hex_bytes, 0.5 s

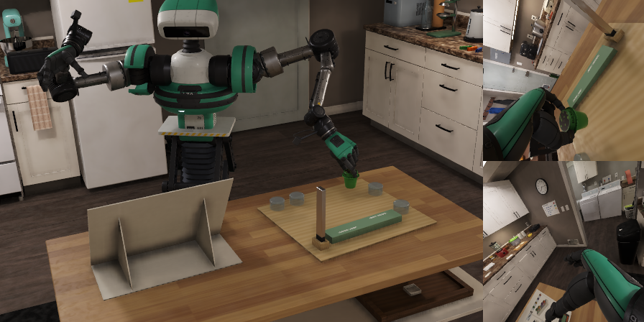R -539 442 1703, 42 53 -74, -88 2 -48, 96, tips 15 -12 123, 21 106 124, 4 106 125, -13 107 122, -28 104 102. L 331 829 1821, 42 89 17, -41 2 91, 26, tips 15 -19 124, 15 -75 125, 6 -44 63, -10 -43 56, -22 -42 51. Base. Camera 983, -2 39 92, 100 4 0

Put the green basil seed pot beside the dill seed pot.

800800800800800800000800800800800800800800800800800800800800800800D278924C290782C9CAE3D800800800800800800800800800800800800800800800800800800
